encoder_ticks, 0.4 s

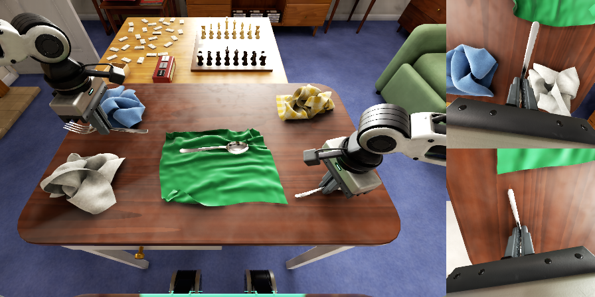R joints 63 66 -89 126 67 -78 -42, 320 -246 814, 0 0 -100, 97 25 0, 4. L joints 104 56 -118 102 95 -73 -49, 441 287 891, -1 0 -100, -100 3 1, 6. Torso joints 397. Base. Head 0 54. Camera 113 0 1260, 58 0 -81, 0 -100 0
2770,2800,1040,3486,2815,1159,1567,4,3233,2688,702,3205,3128,1223,1487,6,397,0,0,2048,2048,2666

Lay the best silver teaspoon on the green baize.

2797,2788,1063,3500,2850,1119,1589,3,3233,2688,702,3204,3129,1223,1487,4,397,0,0,2048,2048,2666
